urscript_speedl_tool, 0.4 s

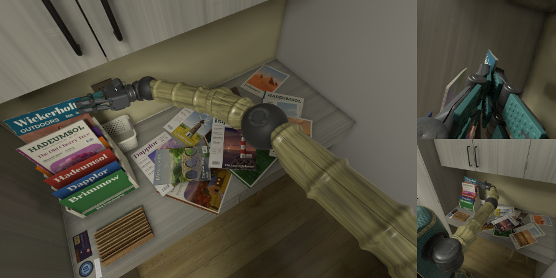R -459 523 504, -85 -19 -50, -51 4 86, 3. Base. Camera 909, -6 83 56, 100 7 0

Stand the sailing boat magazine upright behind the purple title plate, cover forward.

speedl(in_tool([-0.024, 0.000, -0.006, 0.00, 0.00, 0.00]), a=5)
rq_move(254)
set_base([0.000, 0.000, 0.000])
